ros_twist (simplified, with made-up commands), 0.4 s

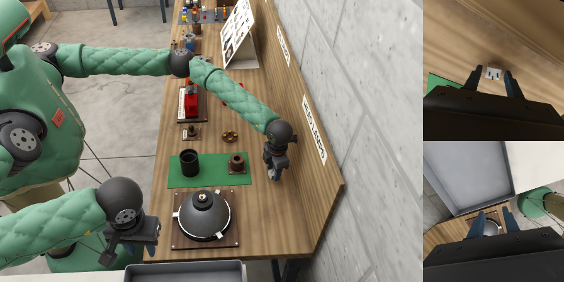R 463 -604 1072, 0 0 -100, -98 21 0, 38. L 903 -245 827, 0 0 -100, 16 -99 0, 48. Base. Camera 611 -969 1782, 6 70 -72, 99 -14 -4

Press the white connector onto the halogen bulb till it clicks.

right_twist: {linear: {x: 0.000, y: 0.000, z: 0.000}, angular: {x: 0.00, y: 0.00, z: 0.00}}
right_gripper: {position: 0.038}
left_twist: {linear: {x: -0.002, y: 0.001, z: -0.018}, angular: {x: 0.00, y: 0.00, z: 0.00}}
left_gripper: {position: 0.048}
cmd_vel: {linear: {x: 0.000, y: 0.000}, angular: {z: 0.000}}
